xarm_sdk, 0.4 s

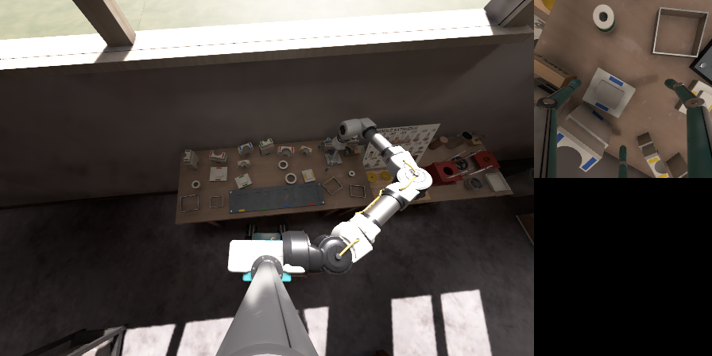R 580 -398 55, 0 0 -100, -18 98 0, 175, tips 0 -95 200, 83 47 200, -82 47 200. Base. Camera 46 -10 1060, 36 1 -93, 1 -100 -1
arm.set_servo_cartesian([579.9, -397.5, 55.5, -179.8, 0.1, -169.5])
arm.set_gripper_position(850)
arm.move_thumb(0.0, -94.8, 199.5)
arm.move_index(82.6, 47.4, 199.8)
arm.move_middle(-82.0, 47.3, 199.8)
base.move(0.0, 0.0, 0.0)

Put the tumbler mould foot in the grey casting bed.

arm.set_servo_cartesian([580.1, -397.7, 46.9, -179.8, 0.1, -169.4])
arm.move_thumb(0.0, -94.8, 199.6)
arm.move_index(82.6, 47.3, 199.9)
arm.move_middle(-81.9, 47.3, 199.9)
